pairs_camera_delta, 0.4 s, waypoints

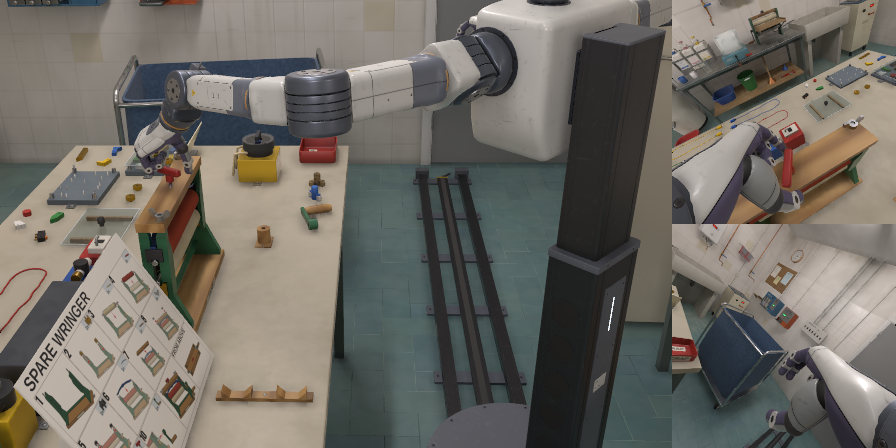R 372 -494 2179, -29 60 74, -54 -74 39, 52, tips 15 13 124, 24 80 125, 7 80 125, -10 40 66, -22 39 59. L -332 -109 1535, 14 70 70, 99 -2 -17, 43, tips 15 -7 124, 15 -87 126, 7 -43 74, -10 -40 66, -21 -39 60. Base. Camera 882, -2 -89 -45

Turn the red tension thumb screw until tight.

R: position x=+0 y=+0 z=+0 thumb thumb_x=+0 thumb_y=+0 thumb_z=+0 index index_x=+0 index_y=+1 index_z=+0 middle middle_x=+0 middle_y=+0 middle_z=+0 ring ring_x=+0 ring_y=+0 ring_z=+0 little little_x=+0 little_y=+0 little_z=+0 | L: position x=-1 y=-1 z=+1 rotation rx=-12.7 ry=-11.5 rz=-3.0 grip=-1 thumb thumb_x=+0 thumb_y=+1 thumb_z=+0 index index_x=+0 index_y=+0 index_z=+0 middle middle_x=+0 middle_y=+0 middle_z=+0 ring ring_x=+0 ring_y=+0 ring_z=-1 little little_x=+0 little_y=+0 little_z=+0 | base forward=+0 left=+0 turn_left=+0.0
